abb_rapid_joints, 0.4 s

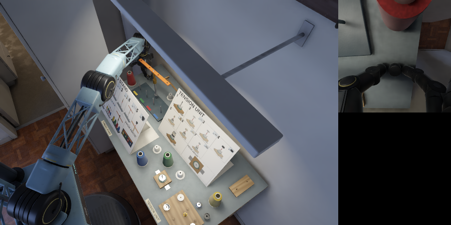R joints -43 73 5 36 -5 71 -49, 729 664 847, 0 0 -100, -8 100 0, 33, tips 0 -30 175, 30 124 157, 0 26 177, -30 125 157. Torso joints 491. Base. Camera 419 -375 1982, 23 51 -83, 90 -44 -2
MoveAbsJ [-43.3,73.4,4.8,35.6,-4.7,70.8,-48.6], vmax, fine, tool0;
g_MoveTo 32.7;
Set_thumb [0.0,-30.2,175.4];
Set_index [30.3,124.3,157.4];
Set_middle [0.0,25.7,177.4];
Set_ring [-30.3,124.5,157.0];
Set_torso [490.9];
Set_base [0.0,0.0,0.0];

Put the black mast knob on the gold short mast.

MoveAbsJ [-43.4,73.5,4.7,35.2,-4.9,71.2,-48.5], vmax, fine, tool0;
g_MoveTo 20.0;
Set_thumb [0.0,-24.2,173.8];
Set_index [30.3,123.5,158.7];
Set_middle [0.0,17.1,175.4];
Set_ring [-30.3,123.2,158.2];
Set_base [-0.1,0.1,0.0];
